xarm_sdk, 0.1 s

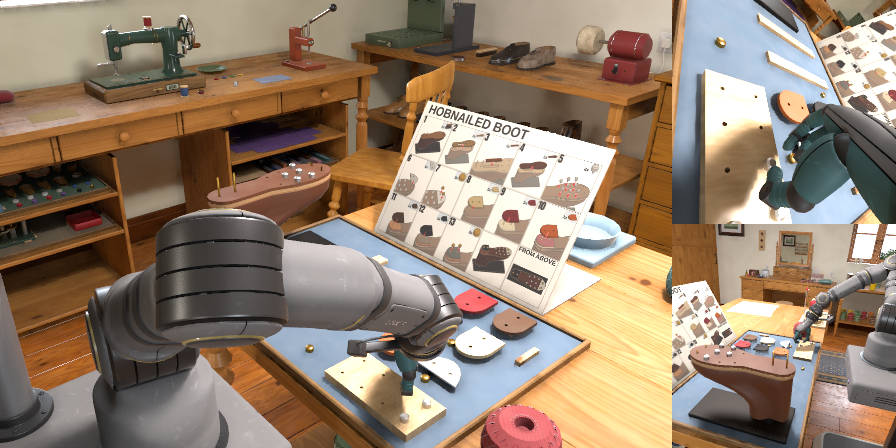R 376 -85 35, 0 0 -100, 71 70 0, 13, tips 15 22 91, 14 57 92, 6 37 62. Base. Camera -140 -553 609, 58 69 -43, 76 -64 -1
arm.set_servo_cartesian([376.4, -84.7, 35.4, 179.9, 0.0, 134.8])
arm.set_gripper_position(136)
arm.move_thumb(14.5, 21.7, 90.9)
arm.move_index(14.2, 57.4, 91.6)
arm.move_middle(5.6, 36.9, 61.9)
base.move(0.0, 0.0, 0.0)

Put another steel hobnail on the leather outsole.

arm.set_servo_cartesian([376.6, -84.7, 18.9, 179.8, 0.0, 134.8])
arm.set_gripper_position(134)
arm.move_thumb(14.6, 21.5, 90.9)
arm.move_index(13.7, 57.6, 91.3)
arm.move_middle(5.6, 36.3, 61.5)
base.move(0.1, -0.1, 0.0)
